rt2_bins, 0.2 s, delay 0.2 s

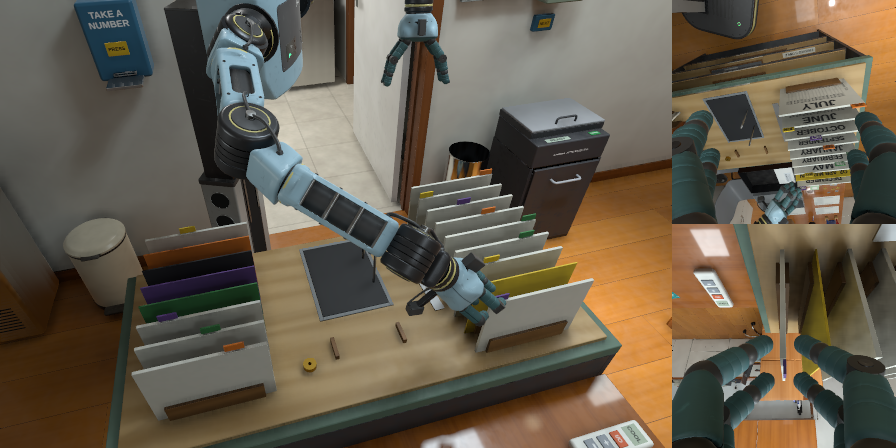R 576 -534 171, 64 30 -71, -42 91 0, 16, tips 19 -16 131, 19 16 131, -19 16 131, -19 -16 131. L 420 -71 372, 5 -22 -97, 97 23 0, 112, tips 19 66 131, 19 -66 131, -19 -66 131, -19 66 131. Base. Camera 412 -1061 768, -14 75 -65, 99 17 -2

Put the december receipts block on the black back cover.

0 132 129 125 128 128 128 218 128 128 128 128 128 128 128 128 128 128 128 128 128 128 128 128 128 128 0 128 128 128 128 128 128 128 128 128 128 128 128 128 128 128
